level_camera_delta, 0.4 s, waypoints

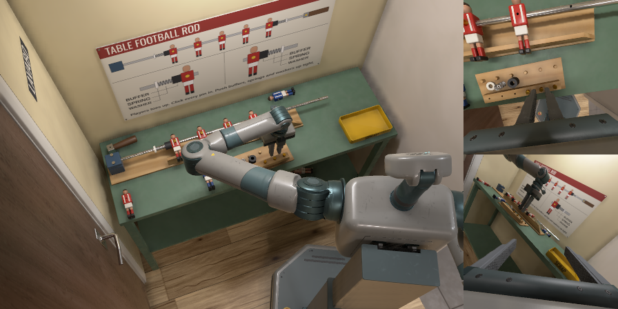R 592 1678 773, -73 12 67, 55 -48 68, 128. L 164 1703 906, 0 100 0, 95 0 33, 22. Base. Camera 1791, -1 89 46, 100 1 0

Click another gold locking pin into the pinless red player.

R500500500 L504524494500500500500 B500500500
